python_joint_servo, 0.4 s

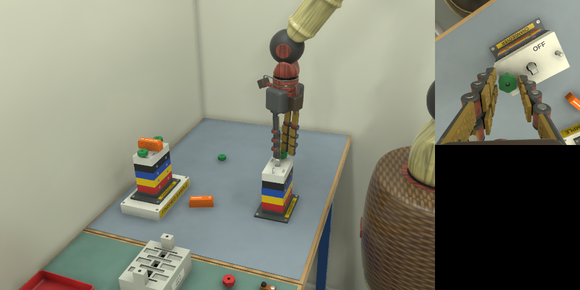R joints 4 -8 34 118 -2 35 -150, 419 -32 160, 2 -2 -100, 54 84 -1, 30. Torso joints 270. Camera 244 1006 705, 29 -84 -45, -95 -30 -5
arm.servo_j([0.071, -0.148, 0.600, 2.052, -0.032, 0.612, -2.611])
arm.gripper.move(0.030)
torso.move(0.270)

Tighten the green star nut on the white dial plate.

arm.servo_j([0.071, -0.144, 0.605, 2.053, -0.033, 0.602, -2.627])
arm.gripper.move(0.018)
